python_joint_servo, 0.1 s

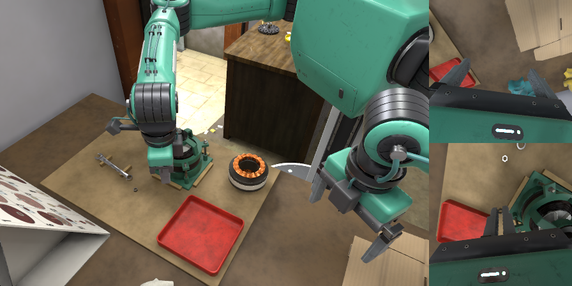R joints 91 6 -93 73 92 -88 -92, 638 57 908, 0 -1 -100, -36 -93 1, 9. L joints 98 75 -82 124 100 -101 50, 441 369 1015, 0 0 -100, 0 100 0, 110. Torso joints 570. Base. Camera 754 502 1446, -35 -63 -69, -89 46 2
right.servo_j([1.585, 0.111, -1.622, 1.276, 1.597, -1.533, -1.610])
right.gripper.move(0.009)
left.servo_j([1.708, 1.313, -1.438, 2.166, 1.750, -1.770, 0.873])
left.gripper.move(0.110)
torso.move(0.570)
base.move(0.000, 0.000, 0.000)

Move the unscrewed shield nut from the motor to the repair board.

right.servo_j([1.562, 0.077, -1.643, 1.190, 1.584, -1.505, -1.198])
right.gripper.move(0.006)
